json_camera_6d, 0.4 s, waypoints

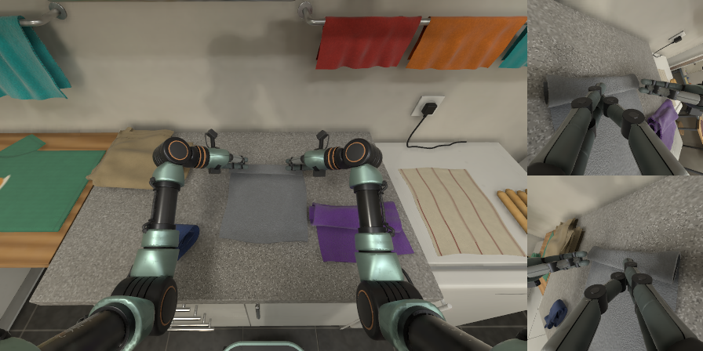R 75 -38 729, -67 3 74, 74 15 66, 0, tips 0 19 141, 12 19 157, -12 20 157. L -54 -43 730, 71 3 71, 70 -15 -70, 0, tips 0 -21 140, 12 -21 157, -12 -22 158. Base. Head 0 50. Camera 778, 0 -64 -77
{"right": {"position": [0.075, -0.038, 0.729], "rotation": [0.090, -0.988, 0.126, 0.737, 0.151, 0.659], "gripper": 0.000, "thumb": [0.000, 0.019, 0.141], "index": [0.012, 0.019, 0.157], "middle": [-0.012, 0.020, 0.157]}, "left": {"position": [-0.054, -0.043, 0.730], "rotation": [-0.084, -0.989, 0.125, 0.703, -0.147, -0.695], "gripper": 0.000, "thumb": [0.000, -0.021, 0.140], "index": [0.012, -0.021, 0.157], "middle": [-0.012, -0.022, 0.158]}, "base": [0.000, 0.000, 0.000], "head": [-0.002, 0.878]}

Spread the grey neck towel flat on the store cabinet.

{"right": {"position": [0.077, -0.045, 0.731], "rotation": [-0.193, -0.980, 0.038, 0.742, -0.121, 0.659], "gripper": 0.000, "thumb": [0.000, 0.033, 0.129], "index": [0.012, 0.013, 0.157], "middle": [-0.012, 0.013, 0.156]}, "left": {"position": [-0.057, -0.050, 0.733], "rotation": [0.203, -0.979, 0.024, 0.712, 0.131, -0.689], "gripper": 0.000, "thumb": [0.000, -0.033, 0.129], "index": [0.012, -0.014, 0.156], "middle": [-0.012, -0.018, 0.158]}, "base": [0.000, 0.000, 0.000], "head": [-0.002, 0.876]}
